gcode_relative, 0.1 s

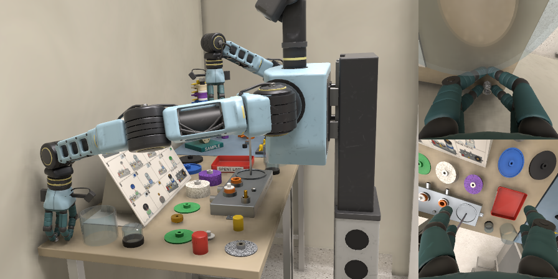R 363 -299 262, 1 0 -100, 34 -94 0, 112, tips 19 -66 131, 19 66 131, -19 66 131, -19 -66 131. L 632 280 19, 10 2 -99, -23 97 0, 0, tips 19 5 130, 19 -9 130, -19 -16 131, -19 12 132. Base. Camera -75 1166 506, 30 -93 -23, -95 -29 -5

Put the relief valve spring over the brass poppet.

T2 G91 G1 X0.1 Y0.0 Z2.0
